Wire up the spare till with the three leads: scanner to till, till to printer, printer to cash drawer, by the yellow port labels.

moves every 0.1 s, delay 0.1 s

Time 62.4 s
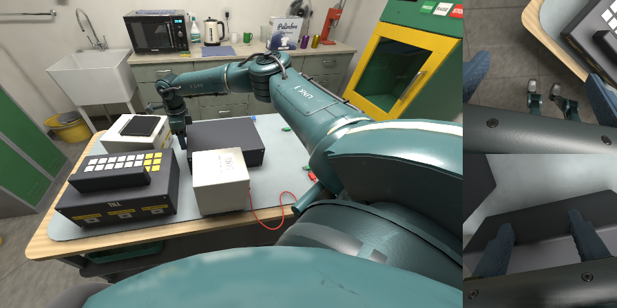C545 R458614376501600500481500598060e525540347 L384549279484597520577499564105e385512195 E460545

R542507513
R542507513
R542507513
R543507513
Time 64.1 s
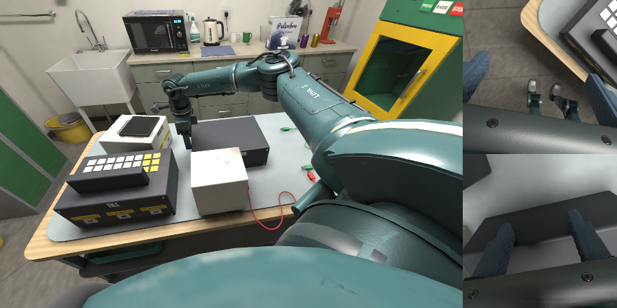C546 R461614376500600500480500598060e527540347 L384548279483597520577500564105e383512195 E460545

R506500502
R508500502
R510500502
R512500503
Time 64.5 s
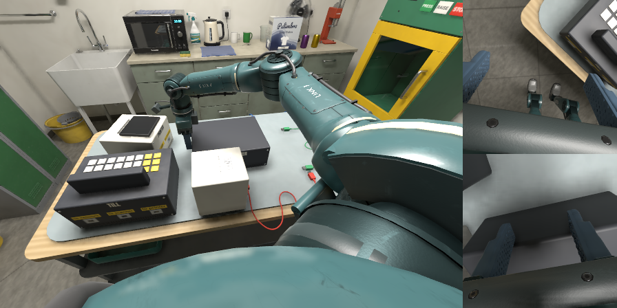C546 R461614376498600500480500598060e529539347 L384548279484597520577500564105e384512195 E460545

R515500503
R517500504
R519500504
R520501505
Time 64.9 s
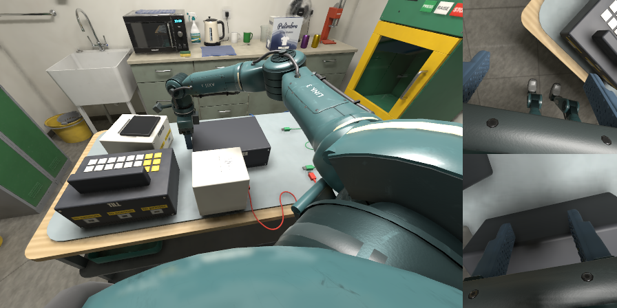C546 R462614376497600500480499598060e531539348 L384548279484597520577500564105e384512195 E460545

R521501506
R522501507
R523501507
R523501507
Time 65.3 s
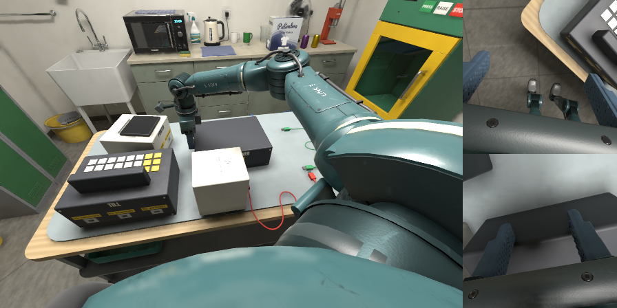C546 R464614376496600500480499598060e533539348 L384548279484597520577500564105e384512195 E460545

R524502508
R525502508
R525502508
R526502508
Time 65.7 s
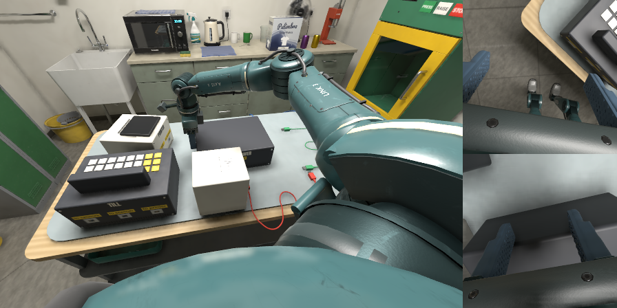C546 R466614377496600500480499598060e535539348 L384548279484597520577500564105e384512195 E460545

R526502508
R527503509
R527503509
R527503509
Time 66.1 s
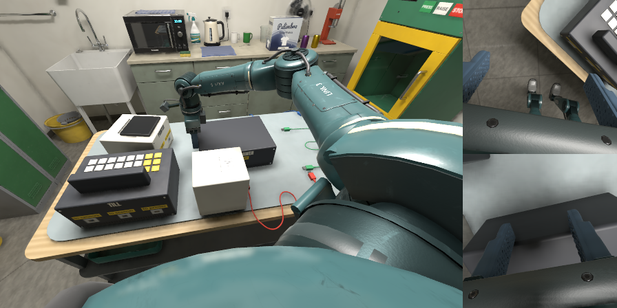C545 R469614378497600500480499598060e538539349 L384548279484597520577500564105e384512195 E460545

R522503507
R520503507
R521503507
R523503507
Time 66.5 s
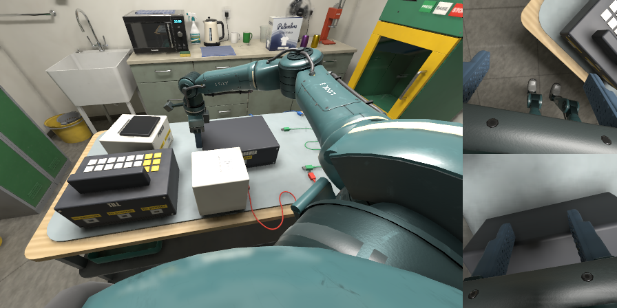C546 R470614378496600500480499598060e539539349 L384548279484597520577500564105e384512195 E460545

R525503508
R525503508
R526503508
R526503508
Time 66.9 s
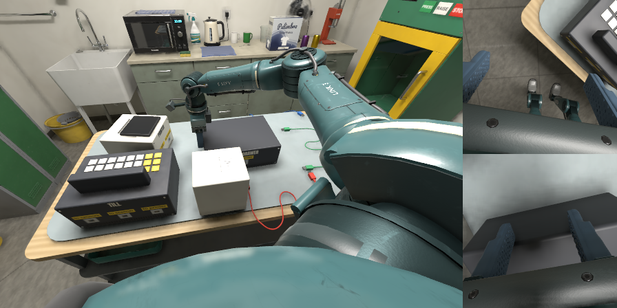C546 R472614378496600500479499598060e541539349 L384548279484597520577500564105e384512195 E460545

R527504508
R526504508
R525504508
R524504508
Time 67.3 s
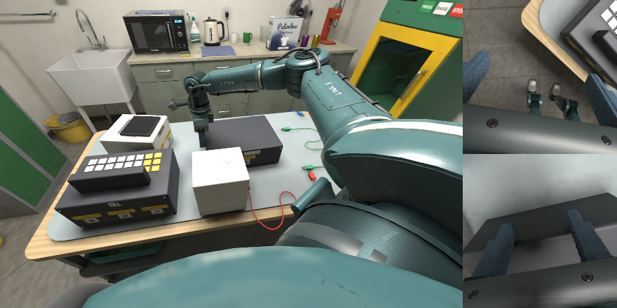C545 R474613378496600500479499598060e543539349 L384548279484597520577500564105e384512195 E460545

hold
hold
hold
hold
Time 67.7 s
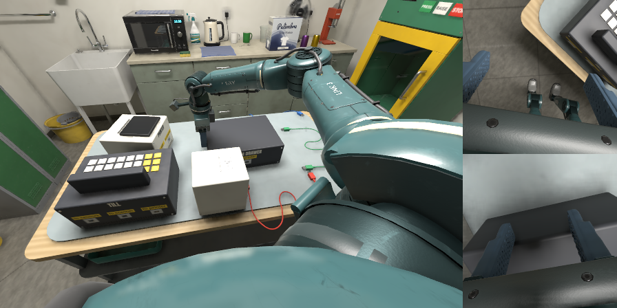C545 R475613379496600500479499598060e543539349 L384548279484597520577500564105e384512195 E460545

hold
E509500
E532500
E565500
E596500
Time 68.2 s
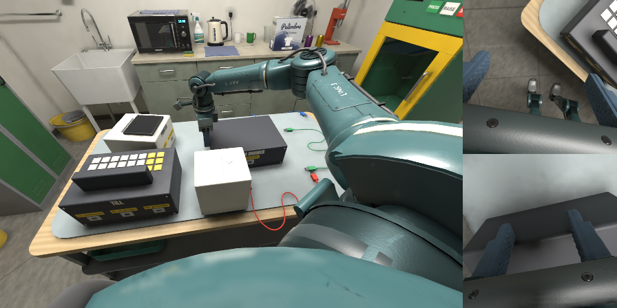C546 R485613380497600500486499599060e551538346 L387548287485597521581500559105e382512203 E464545

E615500
E616500
E599500
E566500
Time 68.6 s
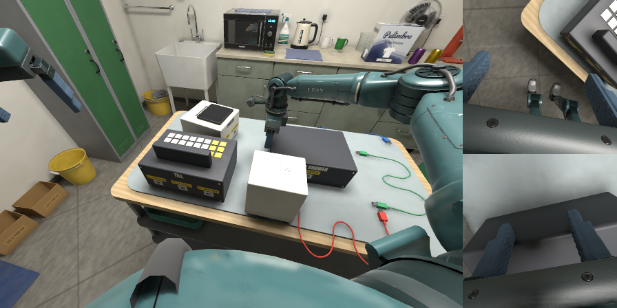C546 R561613369497600502536499593060e602538307 L430548336497597526599500512105e384512265 E493545

hold
hold
hold
hold
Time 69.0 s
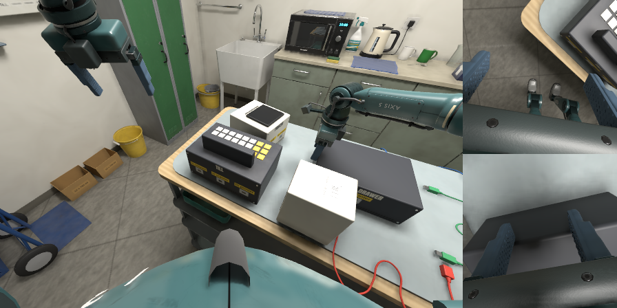C546 R577613361497600502547499588060e610538295 L443548343500597526600500500105e389512279 E500545

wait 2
R515504495
R511503496498501497500
R506501499498501498500
R500497501499501499500
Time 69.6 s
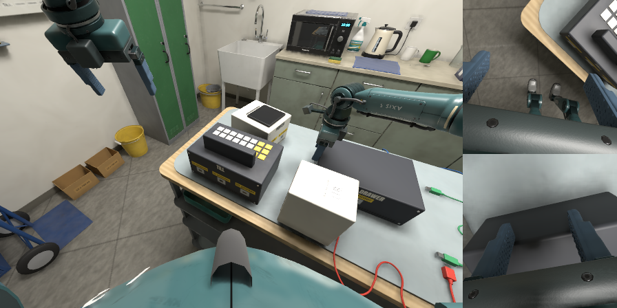C546 R576613361498600502547499588060e609539295 L443548344500597526600500500105e389512279 E500545

R496487503500500500500
R493474504
R491462502e497481501
R492456498e499477498
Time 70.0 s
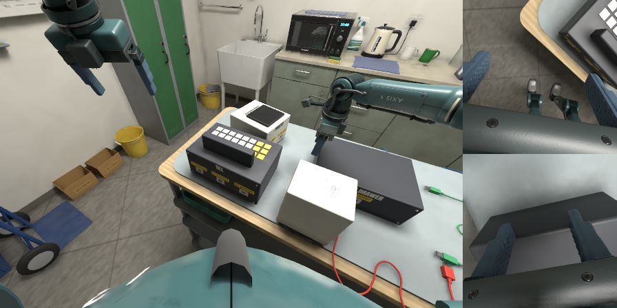C546 R573602363498600502547499588060e608534296 L443548344500597526600500500105e389512280 E500545

R488456493500501501500
R481460487
R471465481500501502500
R464471478500501502522
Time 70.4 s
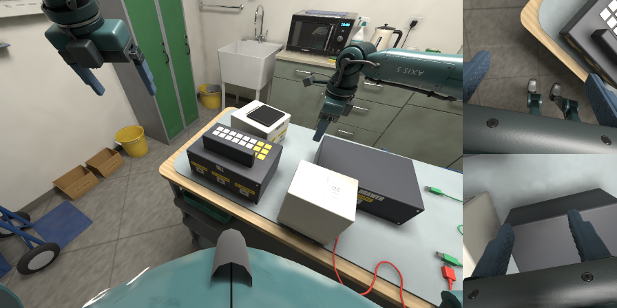C546 R564585356496600502548500588060e608526294 L443548344500597526600500500105e388512280 E500545

R461483476500502502500
R459495474501502502540
R459510475501502502533
R461521476e492501507
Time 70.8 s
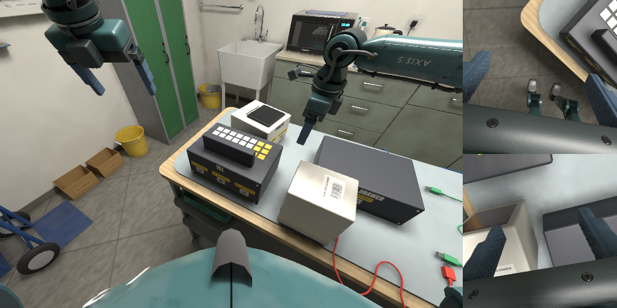C546 R549584347494600504550500586090e607524294 L443548344500597526600500500105e388512280 E500545

R468527480500501502500
R475526485
R485519491
R494511496
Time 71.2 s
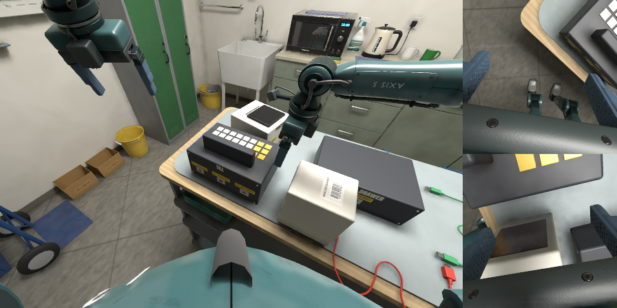C546 R538594340492600504551500586105e604526297 L443548344500597526600500500105e388512279 E500545

R498506499
hold
hold
R500499500
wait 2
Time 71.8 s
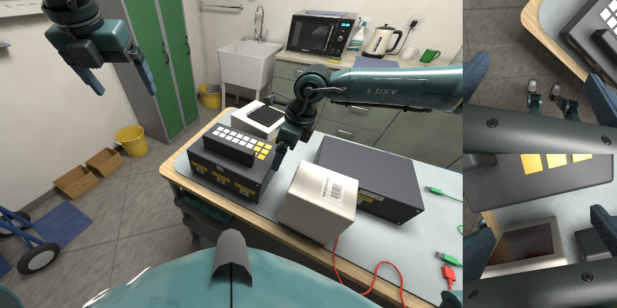C546 R537595340492600504551501586105e604527297 L443548344500597526600500500105e388512280 E500545

R500506502501501500500
R500513504
R500524504501500501500
R501532504
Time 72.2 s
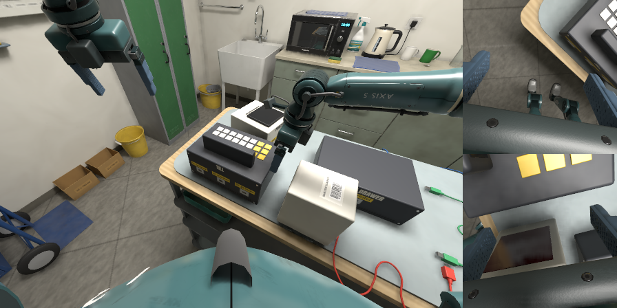C546 R537602341491599505552500586105e603529298 L443548344500597526600500500105e388512280 E500545

R501532503
R499525501
R497513501
R495504503
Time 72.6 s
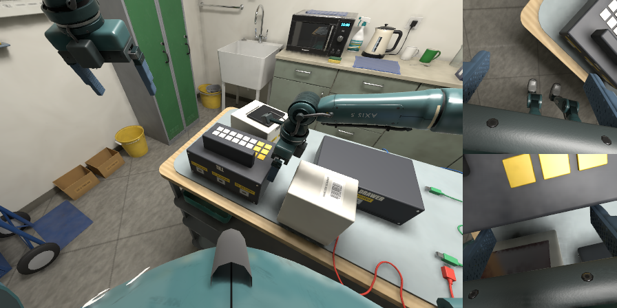C546 R537611342491599505552500586105e602535300 L443548344500597526600500500105e388512280 E500545

R494500504
R492499505
R490498506501501501500
R488498507
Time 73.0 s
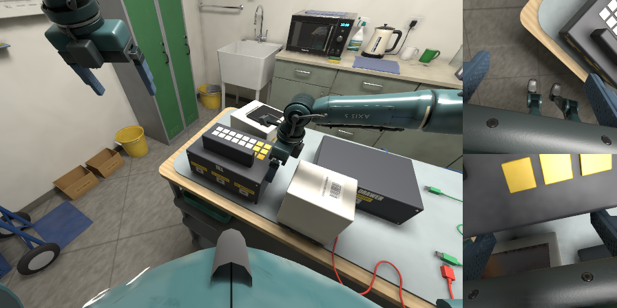C545 R536612343493600504551500586105e600535301 L443548344500597526600500500105e388512280 E500545

R486497508
R483496509
R481496511
R480496512
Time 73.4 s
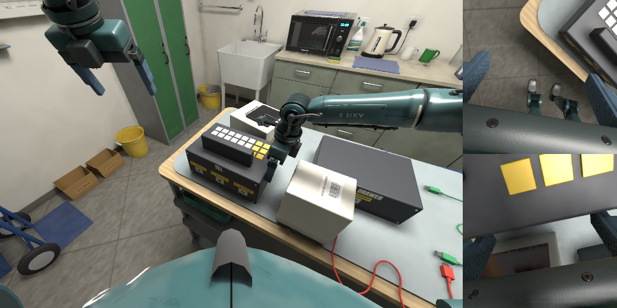C545 R535612343495600503551500586105e597535303 L443548344500597526600500500105e387512280 E500545

R479495512
R477495512
R477495512
R476495513e492497504
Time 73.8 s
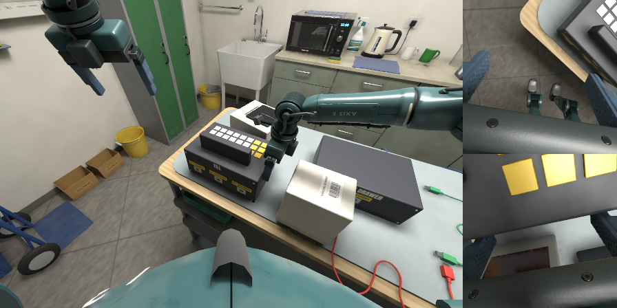C545 R533612344496600502551500586105e595535304 L443548344500597526600500500105e387512280 E500545

R476495513
R476494513
R476495513
R476495513
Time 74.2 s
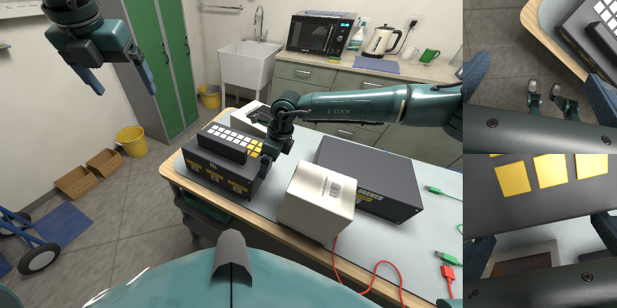C545 R531612346496600502552500585105e592535306 L443547344500597526600500500105e387512280 E500545

R476495513
R477495513
R477495512
R476495512
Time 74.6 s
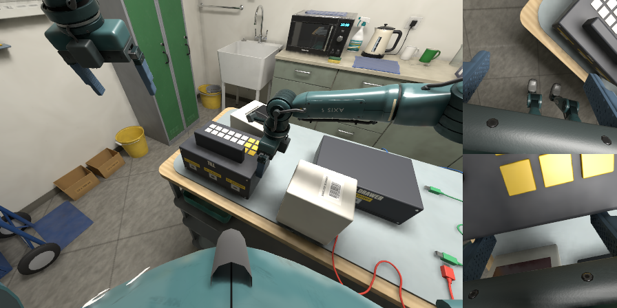C545 R528612348496600502552500586105e590535307 L443547344500597526600500500105e387512280 E500545

R476496512
R476495513
R476495512
R475495513
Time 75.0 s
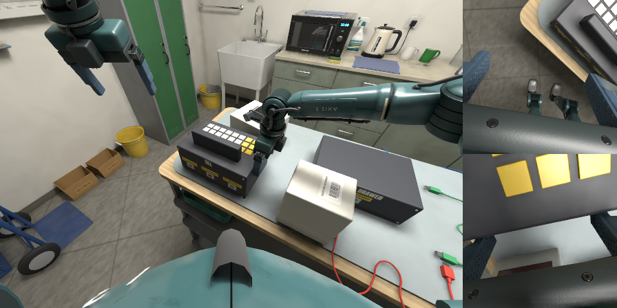C545 R526612349496600502552500586105e587535308 L443547344500597526600500500105e387512280 E500545

R475495513
R474495513
R475495513
R476496512
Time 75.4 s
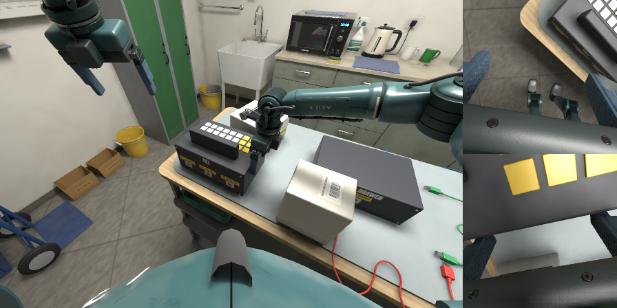C545 R524612350496600502550500587105e584536309 L443547344500597526600500500105e387512280 E500545

R475495512
R475495512
R475495513
R476495513
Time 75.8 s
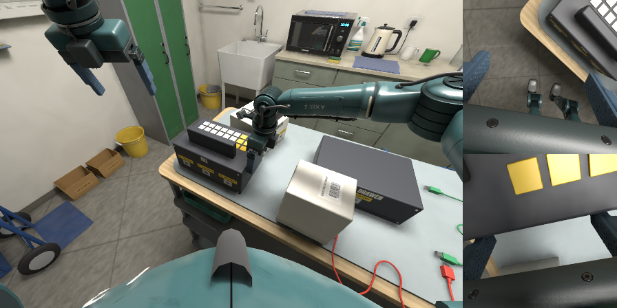C545 R521612352497600502550500587105e582536310 L443547344500597526600500500105e387512280 E500545

R475495513
R474495512
R475495511
hold
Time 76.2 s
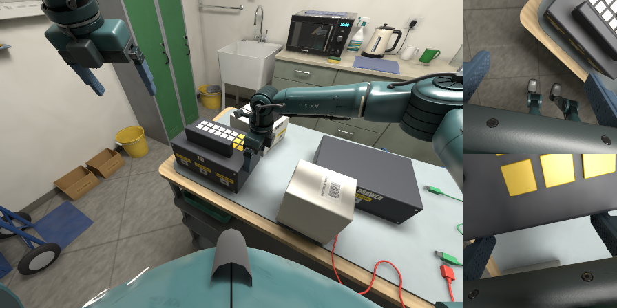C545 R519612353496600502551500586105e579537311 L443547344500597526600500500105e387512280 E500545

R478495510
hold
hold
hold
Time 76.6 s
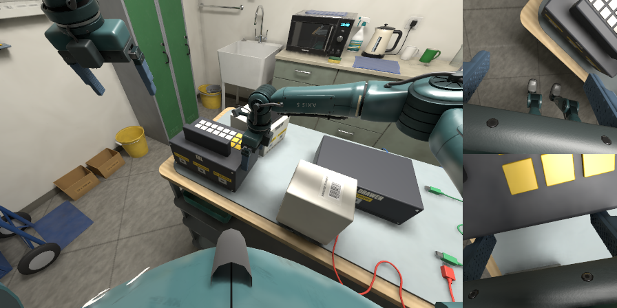C545 R518612354495600503551500586105e579537311 L443548344500597526600500500105e388512280 E500545

hold
hold
hold
E490500
E464500
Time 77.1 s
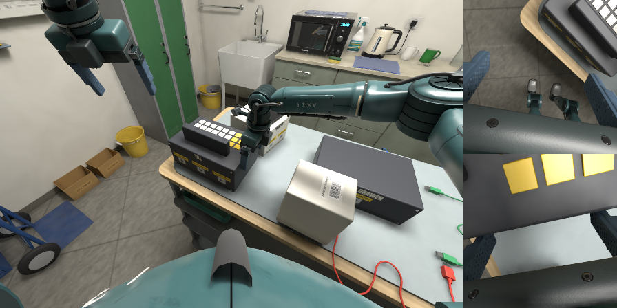C545 R517612354494600503551500586105e578537311 L442548343500597526600500501105e387512279 E500545

E432500
E407500
E401500
E417500
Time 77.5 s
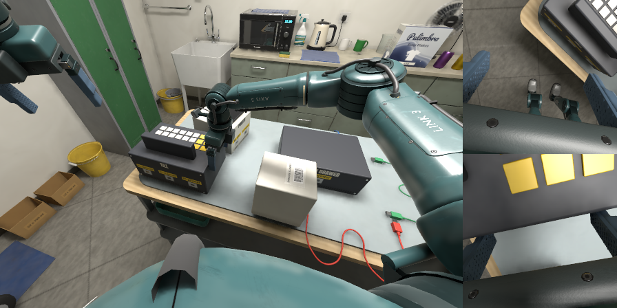C546 R476612352494600501520500598105e548537331 L409548318491597525595500533105e378512240 E481545

E448500
hold
hold
hold
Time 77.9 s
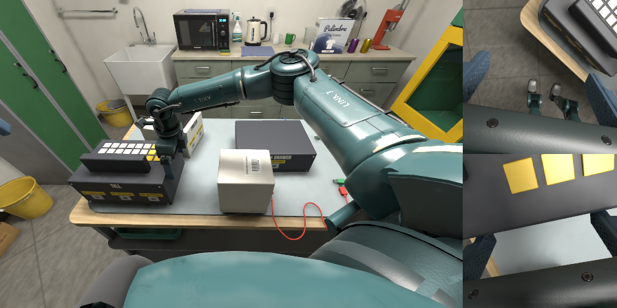C546 R455612346493600500502500600105e529537338 L395548300487597523587500549105e378512217 E471545

hold
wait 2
R490497499
R493497499500501503500
R498496500500501502500
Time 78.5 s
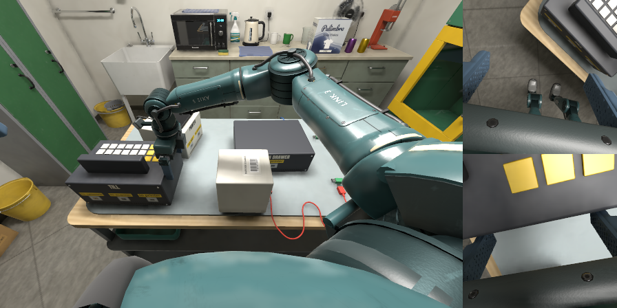C546 R455611346493600500502500600105e530536338 L395548300487597523587500549105e378512217 E471545

R504493500501501500500
R508485500
R510475500500500499500
R508465500
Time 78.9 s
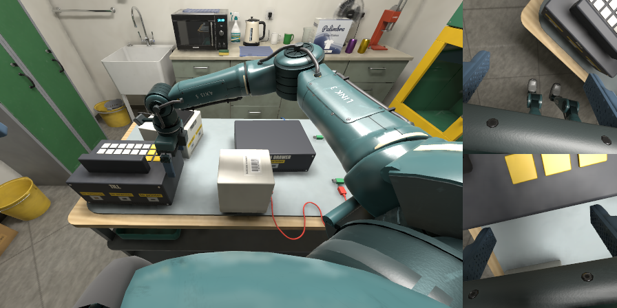C546 R458603346494600501502499600105e534533339 L395548300487597523587500549105e378512217 E471545

R508460499
R515462497500500501500
R525468494500500502500
R538475493500500503500e544485499
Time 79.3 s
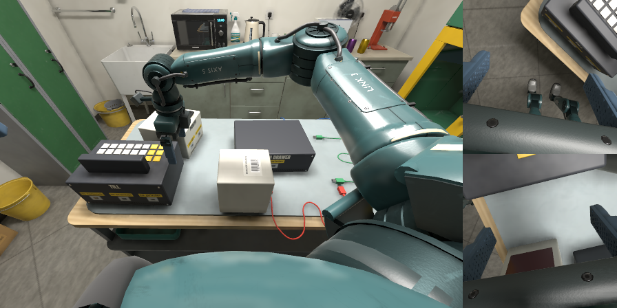C546 R464590345492600501502499600105e543525339 L395548300487597523587500549105e379512217 E471545

R545480492499500504487
R548484491499500504500
R549486490500500504500
R550490490500500503500
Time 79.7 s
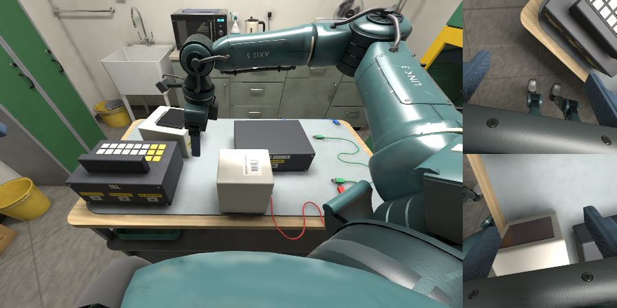C546 R487581340485599501503499600092e566523336 L395548300487597523587500549105e379512217 E471545

R551494490500500503500
R551498490499499504500
R551499491499499504500
R552500490499500504500
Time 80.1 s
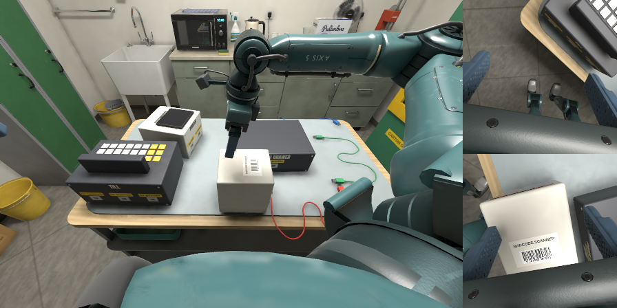C546 R508580337479598501502500600092e591528327 L395548300487597523587500549105e379512217 E471545

R551501490500500504500
R550502490500500504500
R548504491500500503500
R541507492500500502500
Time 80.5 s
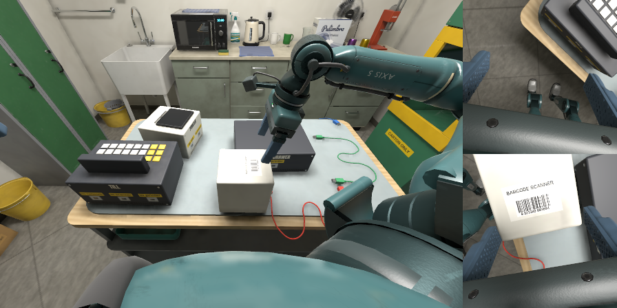C546 R527581333474597501502499600092e611538309 L395548300487597523587500549105e378512217 E471545

R530510494499500502500
R517510497
R508508499
R503504500
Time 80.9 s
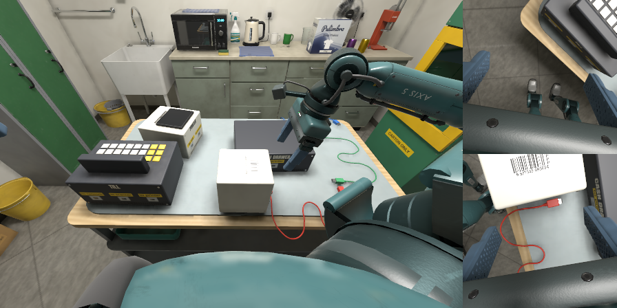C546 R535584331472596501502500600092e617543299 L395548300487597523587500549105e378512217 E471545

R501501500500500500500
hold
hold
R498505502
R496512503500499500500
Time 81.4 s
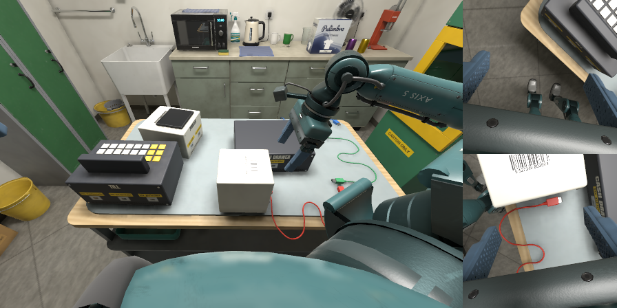C546 R536585331472596501502500600092e617543299 L395548300487597523587500549105e379512217 E471545

R496522503
R497529503
R498533502
R499534501
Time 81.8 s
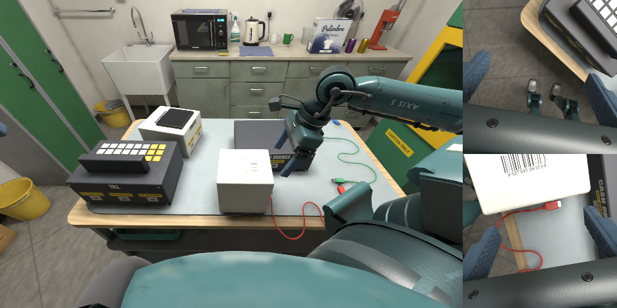C546 R534596333472596500501500600092e617543300 L395548300487597523587500549105e379512217 E471545

R500535500
R500534500
R500534500
R500533500
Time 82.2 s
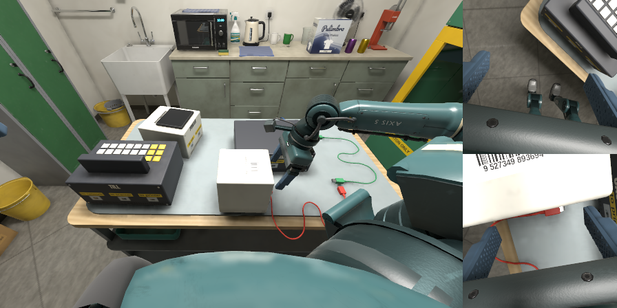C546 R534611333472596500501500600092e616543302 L395548300487597523587500549105e379512217 E471545

R500526500
R499519500
R495510500
R492503500
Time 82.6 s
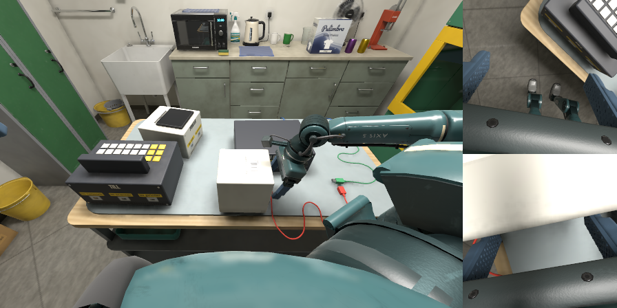C546 R533620332472596500501500600092e614543305 L395548300487597523587500549105e379512217 E471545

R489500501
R486499501
R481499501e488496517
R475497501e485494519 Le500498500
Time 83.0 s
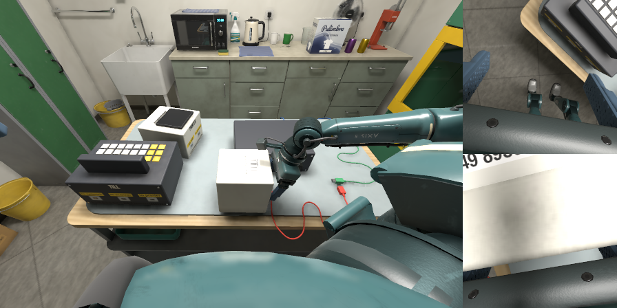C546 R529621333474597500501501600092e610543310 L395548300487597523587500549105e378512217 E471545

R472497501
R473498501
R474498500
R475497501
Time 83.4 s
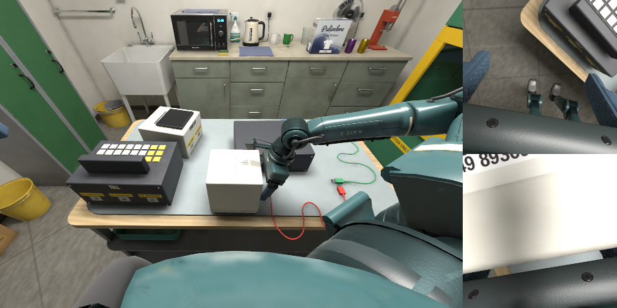C546 R522621333474597500502501600092e604541317 L395548300487597523587500549105e378512217 E471545

R474497501
R474498501
R474498501
R474498501e481495515 Le501500500
